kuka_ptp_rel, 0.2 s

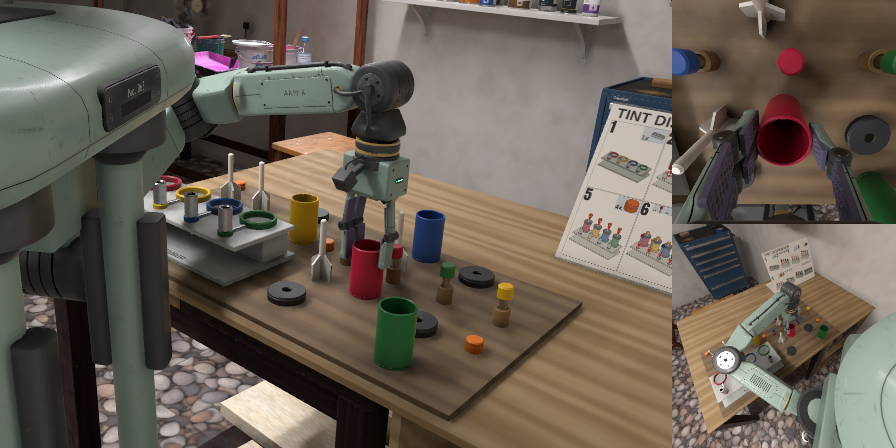R joints 3 107 72 109 -112 -101 -82, 435 -378 81, 0 0 -100, -57 -82 0, 49. Torso joints 596. Base. Camera -534 -393 498, 93 6 -36, 9 -99 6

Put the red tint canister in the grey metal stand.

PTP_REL {A1 0.04, A2 0.08, A3 -0.07, A4 -0.08, A5 -0.09, A6 -0.09, A7 0.00}
GRIP(39.4)
